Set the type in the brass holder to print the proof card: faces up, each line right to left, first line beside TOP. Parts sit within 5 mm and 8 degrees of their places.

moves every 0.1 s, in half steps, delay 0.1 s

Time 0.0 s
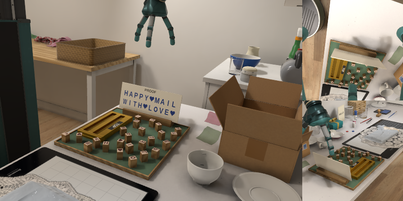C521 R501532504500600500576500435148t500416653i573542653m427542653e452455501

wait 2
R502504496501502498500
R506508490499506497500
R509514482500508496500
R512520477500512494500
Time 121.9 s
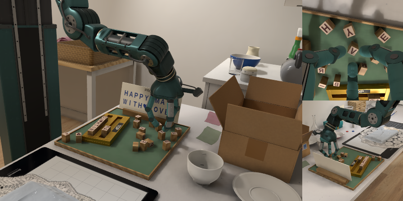C521 R514586432500600500429500430026t500479652i519511652m482511652e446518454

R502504501
R505514504
R507522509500502500500
R503526508
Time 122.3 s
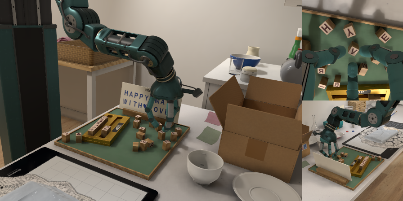C521 R515588433500600500429500430026t500479652i519511652m482511652e447517454

R501524503t500503500i498499500m502499500
R500516500t500505500i496498500m503498500
R501508498m503498500
R498504499t500504500i496498500m504498500
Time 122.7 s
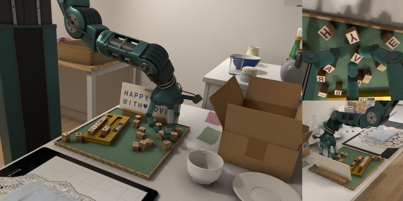C521 R515592433500600500428500431021t500482652i517510652m483510652e448517454

R496500498t500501499i498499499m501499499
R498492499t500503498i494497497m505497497
R496480500500498500500t500504498i492495496m508496496
R481460509499492497500t500504498
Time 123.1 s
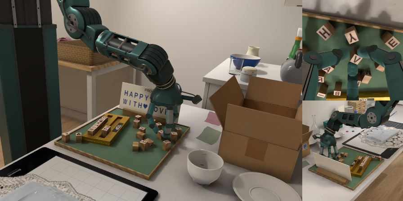C521 R515591433500600500428500431017t500486651i515509652m484509652e447517454

R458448517499486493500i493496496
R424462533496476490500
R395484545495466487500
R382498551493462486500
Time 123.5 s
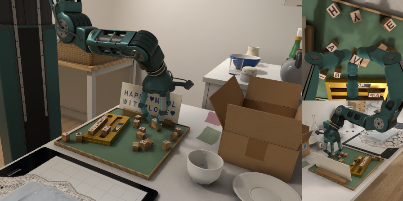C521 R503583438506600498438502421014t500489649i515508652m485509652e430525463

R382500551492460488500
R384502552490460487500
R389502550490462487500
R407500542491470490500
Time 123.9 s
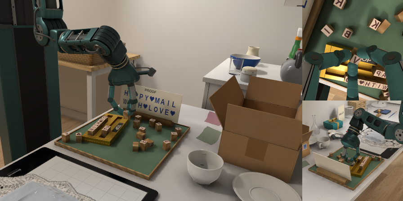C521 R478583449518598495464502407014t500489649i515508652m485509652e407527479

R429500531492478494500
R461502516496488498500
R490502504500496500500
hold
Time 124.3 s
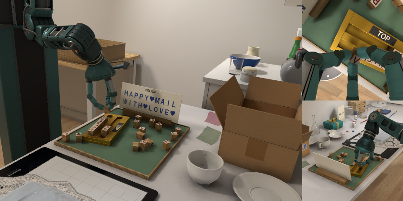C521 R466582454524597493477499403014t500489649i515508652m485509652e400526486

hold
hold
hold
hold
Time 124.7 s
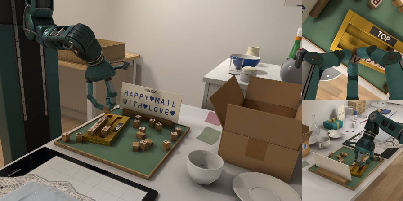C521 R466583454523597493477499403014t500489649i515508652m485509652e400526486

R500500500
hold
hold
hold
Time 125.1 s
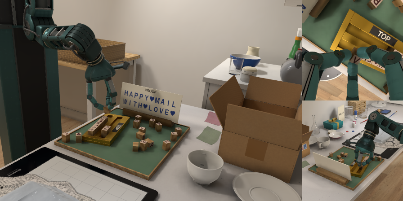C521 R466583454523597493477499403014t500489649i515508652m485509652e400526486

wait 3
R500502500
R500514496
R499524493
R499526493
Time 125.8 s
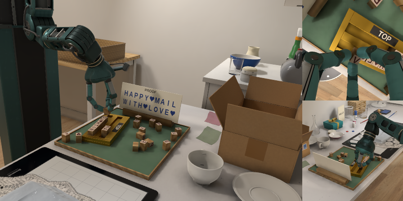C521 R466585454523597493477499403014t500489649i515508652m485509652e401526485

R499520493
R497512497
R496506498
R496502500499500502500
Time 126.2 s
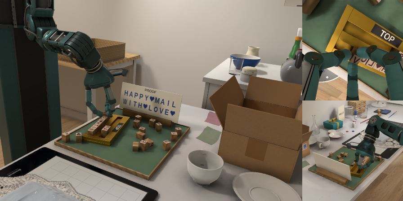C521 R466588453523597493477499403014t500489649i515508652m485509652e401526485

R496502500500500504500
R503504499504498517500i493496497
R510506497508500529500
R512508496507500531500
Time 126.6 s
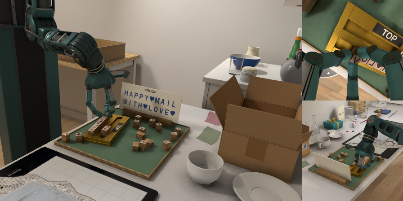C521 R466589453512599496477499403014t500489649i515509652m485509652e405527481

R510508496505500526500
R505506498505500515500
R501502498502500505500
R500500500
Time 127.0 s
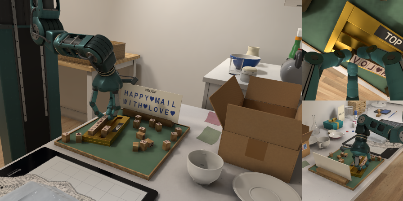C521 R467590452499600499477499403014t500489649i515509652m485509652e411528476

hold
hold
hold
hold
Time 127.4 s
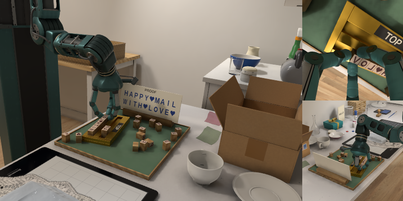C521 R467590452500600499478498403014t500489649i515509652m485509652e411528476

hold
hold
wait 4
R500500500500502500500t500498501i495497498m505497498
Rt500493502i500500499m500500499
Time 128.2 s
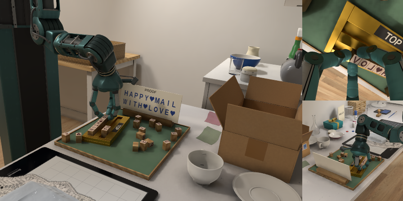C521 R467590452500600499477498403014t500489649i515509652m485509652e411528476

Rt500490503i503502501m497502501
R500500500500502500500i504502500
Ri503502501m497502501
Ri502501500m498501500
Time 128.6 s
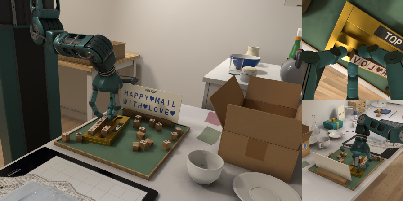C521 R467590452500600498476498403025t500479652i518510652m482510653e411528476

hold
hold
R500494500
R500488500500498500500
R500478500
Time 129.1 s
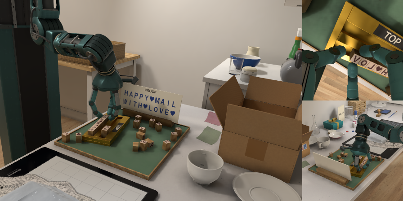C521 R467589452500600499476498403027t500479653i519511652m481511652e411528476

R501468498498500499500
R507446492496502494500
R518426482490504487500
R542422461487506484500
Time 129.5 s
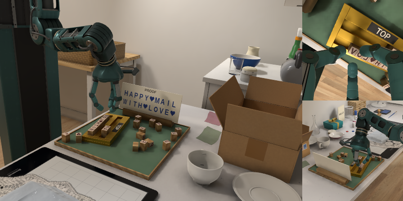C521 R469578450505600495475496403027t500479653i519511652m481511652e410528476

R567430443486510486500
R593448432492512494500
R608466436497514501500
R622486455499514502500
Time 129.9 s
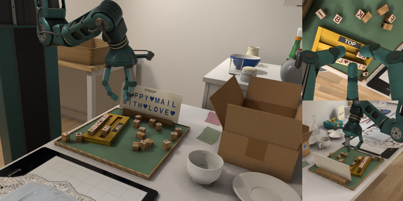C521 R487566437509599488467491406027t500479653i519511652m481511652e425526465

R628502479496514498500
R627516500493512495500
R625530517493512491500
R617550526493510491500
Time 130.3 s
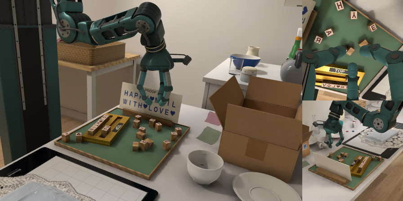C521 R515569435509598484457489410027t500479653i519511652m481511652e444520459

R603568527493510491500
R570574520
R532568511498502495500
R509544504
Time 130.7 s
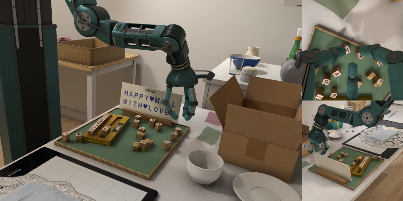C521 R530583439512597480453488413027t500479653i519511652m481511652e454514459

hold
hold
hold
R492512494
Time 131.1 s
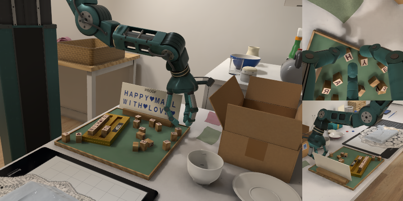C521 R531585439513597480453488413027t500479653i519511652m481511652e454514459

R485522489
R489528491
R495528496t500503500i498499500m502499500
R498518499t500505500i496498500m504498500
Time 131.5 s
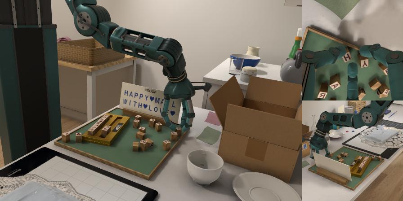C521 R528591438513597480453488413027t500479653i519511652m481511652e454514458

R500508500t500505500m504498500
Rt500505500i496498500m504497500
R499500502t500501500i498499500m501499500
R499492502t500504498i496498498m505497497
